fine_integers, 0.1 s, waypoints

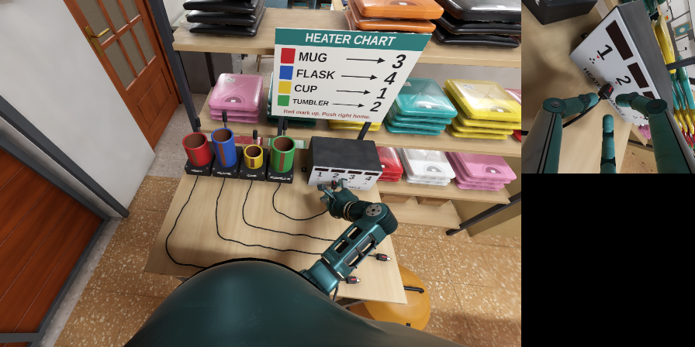R 460 -359 76, 77 -32 -55, -9 -91 41, 32, tips 0 -26 152, 19 11 151, -22 13 151. Base. Camera 102 -13 733, 59 -10 -80, -17 -99 0
46043,-35922,7613,24470,1423,11844,3218,0,-2619,15172,1883,1087,15075,-2185,1261,15149,0,0,0

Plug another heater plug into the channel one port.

41958,-35076,8090,23927,-3036,10112,3319,0,-2547,15115,2105,1196,15200,-2248,1309,15098,-7,0,-1
